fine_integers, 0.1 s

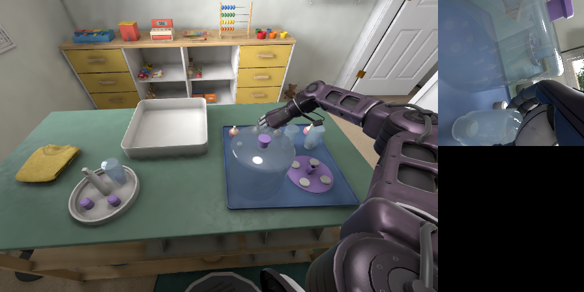R 500 -402 99, 42 2 -91, -5 100 0, 44, tips 13 12 105, 18 67 105, 3 68 105, -11 64 102, -23 64 91. Base. Head -24 47. Camera 124 -35 549, 62 -27 -73, -40 -92 0
49987,-40194,9948,-656,27051,163,4376,1307,1150,10450,1809,6746,10525,289,6826,10509,-1093,6442,10222,-2340,6442,9148,0,0,0,-4126,8221

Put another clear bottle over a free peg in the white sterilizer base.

49987,-40156,10746,-661,27049,168,2846,1372,2896,10155,1705,5679,10419,304,6188,10415,-992,6182,10217,-2336,6302,9150,3,-2,1,-4119,8221
